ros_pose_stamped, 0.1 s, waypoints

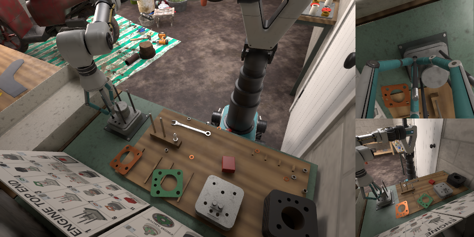R 464 -523 89, 0 0 -100, -56 83 0, 8, tips 0 -11 198, 9 5 197, -9 4 197. Base. Camera 846 -63 662, -57 -25 -78, -32 94 -7
pose: {position: {x: 0.4643, y: -0.5226, z: 0.0887}, orientation: {x: -0.295, y: 0.955, z: 0.002, w: 0.001}}
gripper: {position: 0.0079}
thumb: {thumb_x: 0.0000, thumb_y: -0.0108, thumb_z: 0.1985}
index: {index_x: 0.0093, index_y: 0.0051, index_z: 0.1970}
middle: {middle_x: -0.0086, middle_y: 0.0044, middle_z: 0.1973}
base: {forward: 0.0000, left: 0.0000, turn_left: 0.000}

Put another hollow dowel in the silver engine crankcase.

pose: {position: {x: 0.4648, y: -0.5230, z: 0.0882}, orientation: {x: -0.294, y: 0.956, z: 0.007, w: 0.001}}
gripper: {position: 0.0078}
index: {index_x: 0.0086, index_y: 0.0054, index_z: 0.1969}
middle: {middle_x: -0.0086, middle_y: 0.0043, middle_z: 0.1973}
base: {forward: -0.0001, left: 0.0000, turn_left: 0.000}
